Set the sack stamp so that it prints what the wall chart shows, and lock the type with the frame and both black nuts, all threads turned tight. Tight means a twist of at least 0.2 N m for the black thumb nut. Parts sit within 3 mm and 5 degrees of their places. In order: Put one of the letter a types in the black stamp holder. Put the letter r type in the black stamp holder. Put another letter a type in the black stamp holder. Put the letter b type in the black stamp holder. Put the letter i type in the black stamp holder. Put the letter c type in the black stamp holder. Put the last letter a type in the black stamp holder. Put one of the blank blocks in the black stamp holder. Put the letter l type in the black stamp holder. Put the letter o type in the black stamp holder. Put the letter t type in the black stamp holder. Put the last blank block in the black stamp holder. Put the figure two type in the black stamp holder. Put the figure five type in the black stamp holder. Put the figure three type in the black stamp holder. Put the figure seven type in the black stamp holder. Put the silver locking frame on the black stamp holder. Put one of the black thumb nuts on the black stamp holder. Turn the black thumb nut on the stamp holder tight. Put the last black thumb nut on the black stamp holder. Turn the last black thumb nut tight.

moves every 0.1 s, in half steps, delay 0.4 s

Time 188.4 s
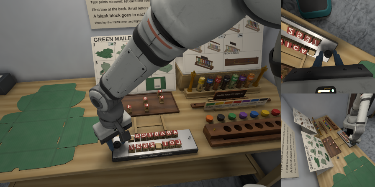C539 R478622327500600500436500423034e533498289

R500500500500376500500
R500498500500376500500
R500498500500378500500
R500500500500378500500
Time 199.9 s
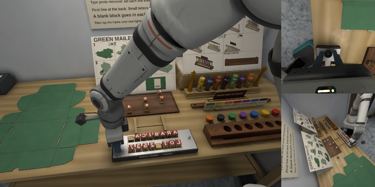C539 R478623327500600500457500590034e533498289

R501500498500378500500
R500500500498378499500
R500500500498378499500
R500500500500378500500
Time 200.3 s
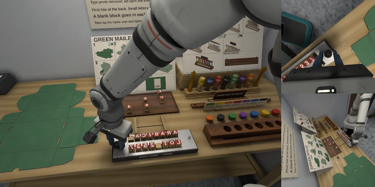C539 R478623327500600500403500524034e533498289

R501500498500376500500
R500498500500376500500
R499498502500378500500
R500500500500378500500
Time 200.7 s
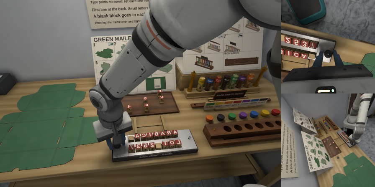C539 R478623327500600500420500440034e533498289

R500500500500378500500
R500500500500378500500
R502500501500378500500
R501500498500378500500
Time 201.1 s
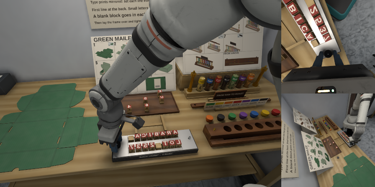C539 R478623327500600500497500400034e533498289

R500500500500378500500
R500498500500378500500
R500498500500378500500
R500500500500378500500
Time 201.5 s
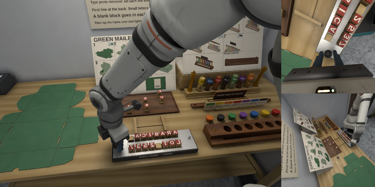C539 R478623327500600500575500434034e533498289

R500500500500380500466
R500500500500398500500
R500500500500420500500
R500500500500454500500
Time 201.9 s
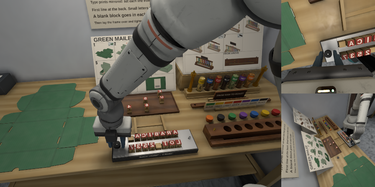C539 R478623327500600500599500517034e533498289

hold
hold
hold
hold
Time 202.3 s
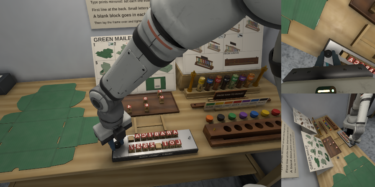C539 R478623327500600500573500569024e533498289

hold
R500500500500530500500
R500500500500562500500
R500500500500592500500
R500500500500610500500
R500500500500620500500
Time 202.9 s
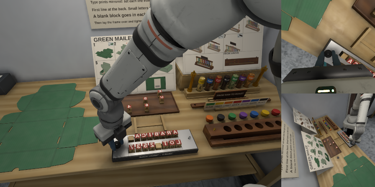C539 R478623327500600500574500568024e533498289

R500500500502622501500
R500500500502622501500
R500500500500622500500
R500500500500622500500
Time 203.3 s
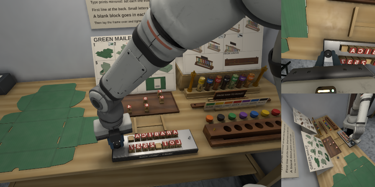C539 R478623327500600500600500505024e533498289

R502500501500622500500
R502500501500622500500
R502500501500622500500
R503500499500622500500
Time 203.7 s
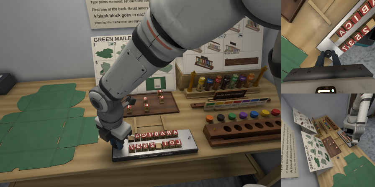C539 R478623327500600500567500426024e533498289

R501500498500622500500
R501500498500622500500
R501500498500622500500
R501500498500624500500
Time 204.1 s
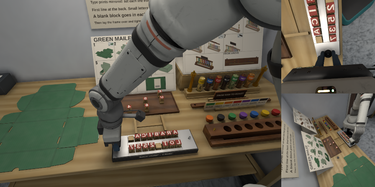C539 R478623327500600500485500401024e533498289

R501500498500624500500
R501500498500622500500
R501500498500622500500
R501500498500622500500
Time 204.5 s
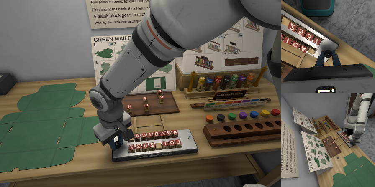C539 R478623327500600500414500449024e533498289

R501500498500622500500
R501500498500622500500
R501500498500622500500
R500500500500622500500
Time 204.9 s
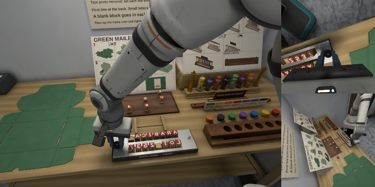C539 R478623327500600500406500535024e533498289

R500500500500620500500
R500500500500602500500
R500500500500574500510
R500500500500518500500
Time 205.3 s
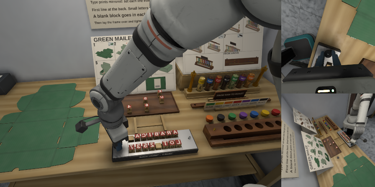C539 R478623327500600500468500595024e533498289

R500500500500460500500
R500500500500416500500
R500498500500392500500
R500498500500382500500
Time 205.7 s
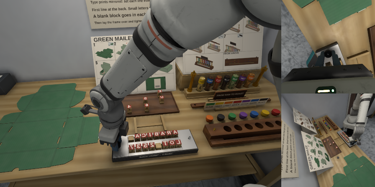C539 R478623327500600500531500595026e533498289

R500500500500382500500
R501500498500382500500
R500500500500382500500
R500498500500382500500
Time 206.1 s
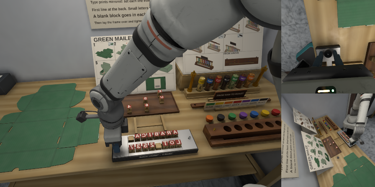C539 R478623327500600500469500595034e533498289

R500500500498382499500
R500500500498382499500
R500500500500382500500
R500500500500382500500
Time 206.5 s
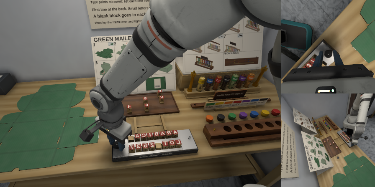C539 R478623327500600500408500539034e533498289

R501500498500380500500
R500500500500380500500
R502498501500382500500
R500498500500382500500
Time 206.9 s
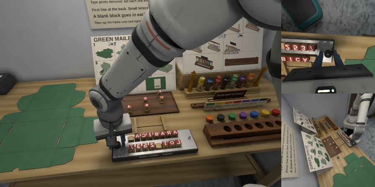C539 R478623327500600500411500455034e533498289

R500500500500382500500
R500500500500382500500
R500500500500382500500
R500500500500382500500
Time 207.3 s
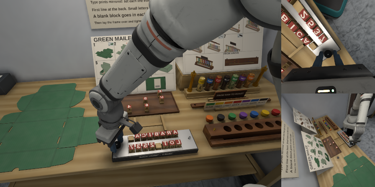C539 R478623327500600500476500403034e533498289

R500500500500382500500
R500500500500382500500
R500498500500384500466
R500498500500400500500
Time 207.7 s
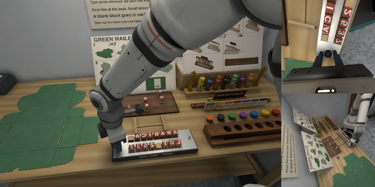C539 R478623327500600500558500418034e533498289

R500500500500424500500
R500500500500456500500
hold
hold
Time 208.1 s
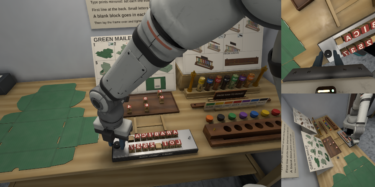C539 R478623327500600500599500488032e533498289

hold
hold
hold
R500500500500530500500
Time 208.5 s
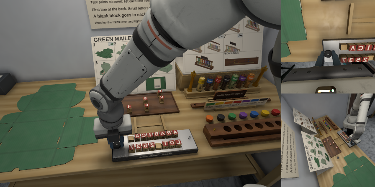C539 R478623327500600500599500515024e533498289

R500500500500562500500
R500500500500590500500
R500500500500608500500
R500500500500618500500
R500500500500620500500
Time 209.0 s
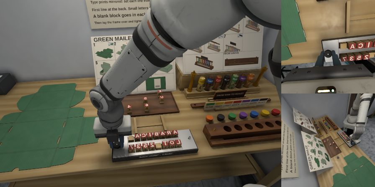C539 R478623327500600500600500494024e533498289

R500500500500620500500
R500500500500620500500
R500500500501620498500
R500500500501618498500
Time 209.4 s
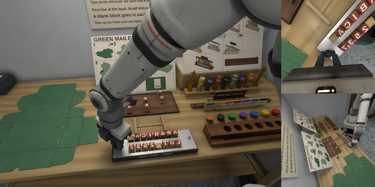C539 R478623327500600500564500423024e533498289

R501500498500600500500
R501500498502582501500
R501500498500574500500
R501500498500572500500
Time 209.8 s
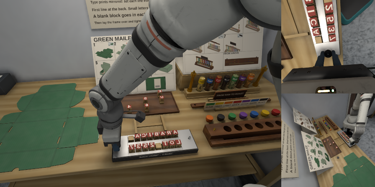C539 R478623327501600500483500401024e533498289

R501500498500572500500
R501500498500572500500
R500500500500572500500
R500500500500572500500
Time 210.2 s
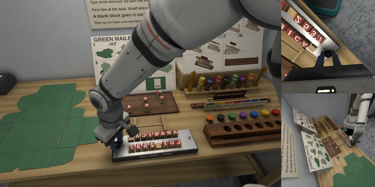C539 R478623327500600500432500426024e533498289

R500500500500572500500
R500500500500570500500
R502500501500554500500
R502500501500536500500
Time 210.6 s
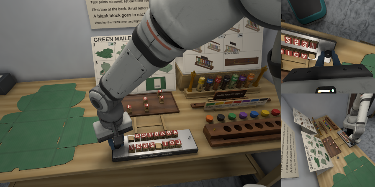C539 R478623326500600500405500470023e533498289

R500500500500484500500
hold
hold
hold
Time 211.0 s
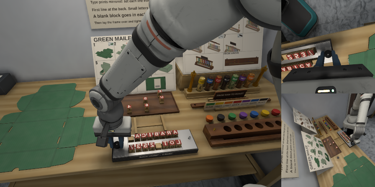C539 R478623326500600499400500508023e533498289

hold
R500500500500510500500
R500500500500520500500
R500500500500518500500
hold
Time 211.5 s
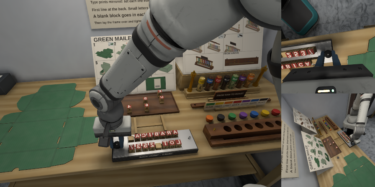C539 R478623326500600499400500496023e533498289

hold
R500500500500502500511
hold
hold
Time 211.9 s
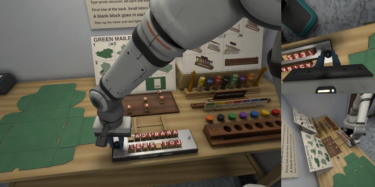C539 R478623326500600499400500505023e533498289

hold
R500496500
R500486500
R500474500500500500504
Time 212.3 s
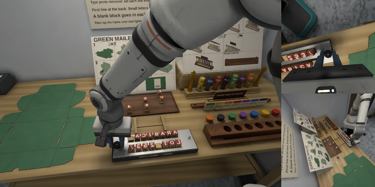C539 R478623326500600499400500506034e533498289

R497466508500494500500
R494466520500484500500
R486478546500466500500
R476492571500448500500
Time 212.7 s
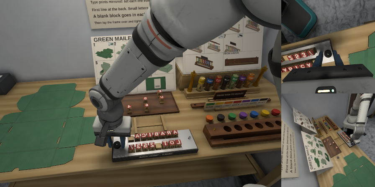C539 R478621326500600499400500506038e534497289

R466500593500428500500
R461500609500414500500
R460500617502406501500
R460500620502406501500
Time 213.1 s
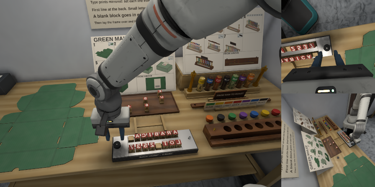C539 R476615333500600499401500488038e534498292

R461500616502406501500
R461500611502410501500
R467506596502424501500
R473514576502440501500
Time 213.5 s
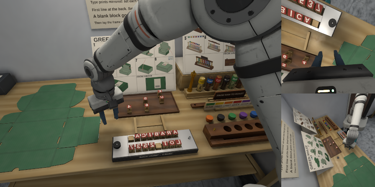C539 R468616356500600499426500432038e527509305

R482528548502462501500
R490538525502480501500
R496534509
R501522503
